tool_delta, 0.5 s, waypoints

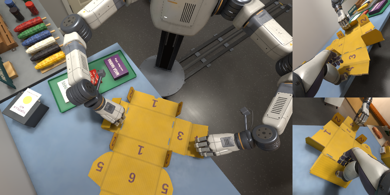R -105 676 182, -9 99 4, 93 10 -34, 23, tips 14 24 125, 23 62 125, 4 62 125, -13 65 122, -28 69 110. L 281 672 57, -22 98 -2, 97 22 10, 38, tips 19 -24 123, 21 -77 125, 4 -77 125, -12 -77 122, -28 -80 109. Base. Camera 1537, 5 93 36, 100 -5 0

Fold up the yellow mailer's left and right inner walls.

R499519502481500508530t502486497i498514500m500514500r500513500l500510499 L501498502500500500505t498506501i500500500m500501501r499500500l501500500 B500500500
